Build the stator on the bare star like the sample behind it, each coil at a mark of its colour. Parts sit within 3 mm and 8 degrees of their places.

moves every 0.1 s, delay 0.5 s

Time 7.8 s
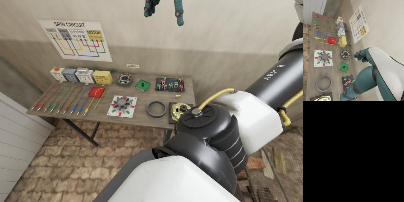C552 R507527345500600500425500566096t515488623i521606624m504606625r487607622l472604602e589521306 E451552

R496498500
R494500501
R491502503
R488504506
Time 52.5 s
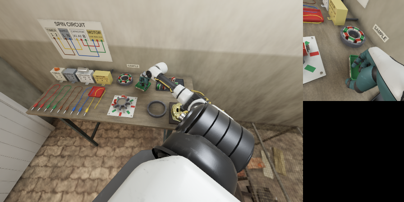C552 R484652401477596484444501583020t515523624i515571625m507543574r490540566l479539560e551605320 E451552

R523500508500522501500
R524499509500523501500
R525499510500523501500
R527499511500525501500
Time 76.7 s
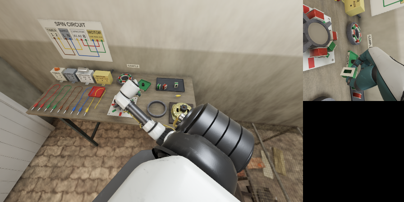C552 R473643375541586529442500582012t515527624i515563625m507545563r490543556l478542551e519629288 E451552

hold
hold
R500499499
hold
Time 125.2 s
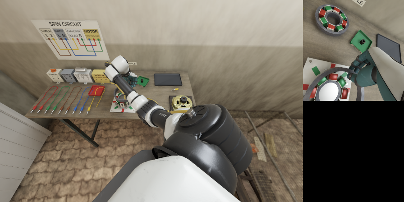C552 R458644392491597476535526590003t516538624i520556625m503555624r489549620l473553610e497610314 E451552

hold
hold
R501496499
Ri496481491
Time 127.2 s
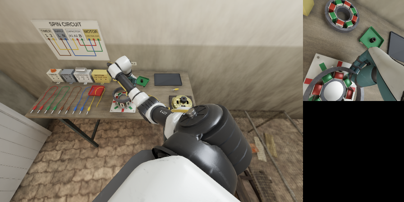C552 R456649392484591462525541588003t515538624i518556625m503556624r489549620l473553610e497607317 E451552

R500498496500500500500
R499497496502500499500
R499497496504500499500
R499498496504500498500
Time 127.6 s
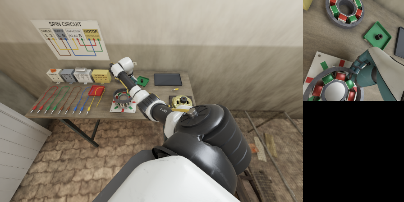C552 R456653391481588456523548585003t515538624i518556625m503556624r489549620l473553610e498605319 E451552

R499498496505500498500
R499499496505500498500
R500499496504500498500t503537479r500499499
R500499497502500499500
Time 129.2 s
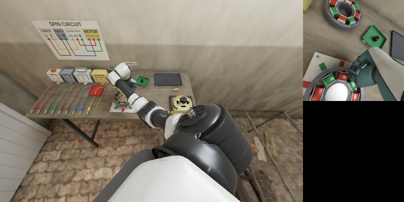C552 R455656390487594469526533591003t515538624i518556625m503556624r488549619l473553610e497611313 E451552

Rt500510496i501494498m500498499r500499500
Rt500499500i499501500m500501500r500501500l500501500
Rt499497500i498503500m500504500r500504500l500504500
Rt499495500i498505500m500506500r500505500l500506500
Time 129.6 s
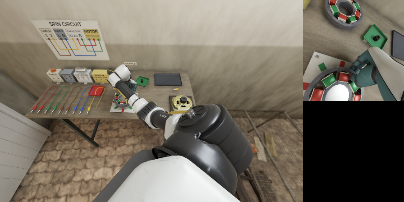C552 R455658390488595470527532591003t515538624i518556625m503556624r488549619l473553610e497611312 E451552

Rt499494500i500505500m500506501r500510501l500507500
Rt499493500i501504500m500502501r499509502l500506500
Rt499493501i502500500l500505500
Rt499493501i502499500r499503501
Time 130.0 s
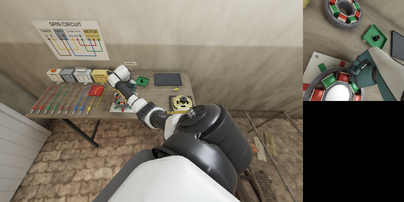C552 R455659391489595471527531591006t515536624i519558625m503557624r488549619l473554610e496611313 E451552

R501496498t499492501
R501493499
R501488499t498492502
R501482498t498489502i500502500m500503500r500503500l500503500
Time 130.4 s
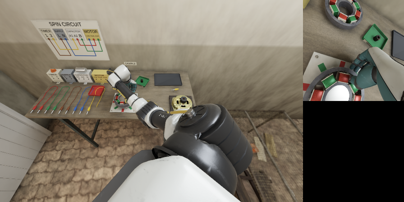C552 R455659391488595470527532591013t515535623i519563625m503562625r488560621l473562610e496611313 E451552

R501474496501500500500
R502469493502500500500t498486501i500506500m501506500r500507500l500506500
R504465487504500499500t499480499i500516500m501516500r500515500l500515500
R505465481507500498500t500490499m500514500r500514500l500513500
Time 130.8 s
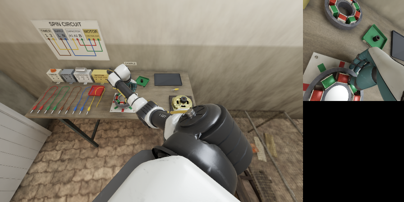C552 R455658391489595470527532591014t516533623i521562625m503561625r487562621l473564610e496611313 E451552

R506467475509500497500t501497499l500509499
R507472472509500497500
R506480474508500497500
R505487479507500497500
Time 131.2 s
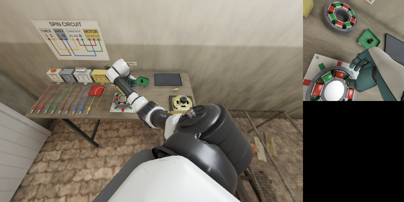C552 R456647390488595472527530592032t514520625i521567625m504567625r487568621l473569610e497611314 E451552

R503493488
hold
R500498499500500500500
hold
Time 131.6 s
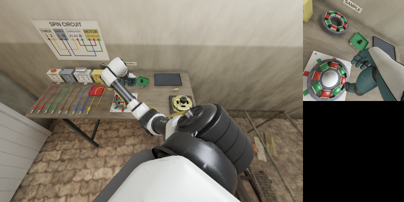C552 R459634380492599485528516595051t515514624i521579625m504579625r487579621l472581609e499616307 E451552

hold
hold
hold
hold
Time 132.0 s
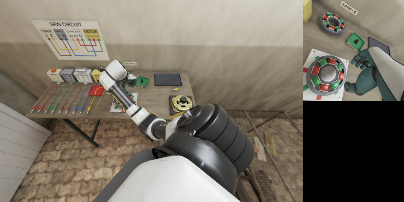C552 R460632377494599490529511595050t515514624i521580625m504579625r487580621l472582609e499619302 E451552

hold
hold
hold
hold
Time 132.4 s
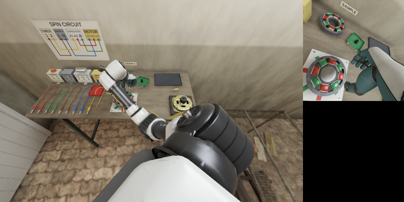C552 R460632377494599490529511595050t515514624i521580625m504579625r487580621l472582609e498619302 E451552

hold
hold
hold
hold
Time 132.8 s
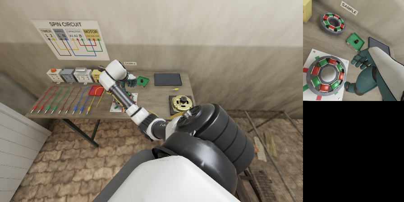C552 R460632377494599490529511595050t515514624i521580625m504579625r487580621l472582609e498619302 E451552

done
